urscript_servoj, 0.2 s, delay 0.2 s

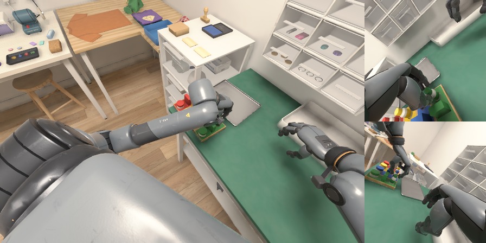R joints -1 54 -22 135 40 -46 11, 494 -144 136, 24 20 -95, 73 60 32, 48, tips 16 14 124, 26 79 125, 6 79 125, -16 79 121. L joints 11 32 -34 123 16 -75 26, 515 103 87, 4 2 -100, -92 40 -3, 22, tips 17 -27 124, 25 -66 125, 6 -66 125, -13 -41 66. Torso joints 589. Base. Camera 111 37 611, 48 29 -83, 52 -85 0
servoj([-0.0227, 0.9356, -0.3802, 2.3558, 0.6976, -0.8084, 0.1894]) # right
rq_move(126) # right
set_thumb([0.016, 0.014, 0.124]) # right
set_index([0.026, 0.079, 0.125]) # right
set_middle([0.006, 0.079, 0.125]) # right
set_ring([-0.016, 0.079, 0.121]) # right
servoj([0.1991, 0.5592, -0.5995, 2.1473, 0.2871, -1.3107, 0.4465]) # left
rq_move(195) # left
set_thumb([0.017, -0.027, 0.124]) # left
set_index([0.025, -0.066, 0.125]) # left
set_middle([0.006, -0.066, 0.125]) # left
set_ring([-0.013, -0.041, 0.066]) # left
set_torso([0.589])
set_base([0.000, 0.000, 0.0000])

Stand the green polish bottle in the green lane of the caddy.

rq_move(97) # right
set_thumb([0.016, 0.008, 0.124]) # right
set_index([0.027, 0.085, 0.125]) # right
set_middle([0.006, 0.085, 0.125]) # right
set_ring([-0.016, 0.086, 0.121]) # right
servoj([0.2237, 0.5617, -0.5764, 2.1825, 0.3166, -1.3620, 0.4490]) # left
rq_move(186) # left
set_thumb([0.017, -0.024, 0.124]) # left
set_index([0.025, -0.069, 0.125]) # left
set_middle([0.006, -0.069, 0.125]) # left
set_base([0.000, 0.000, 0.0001])
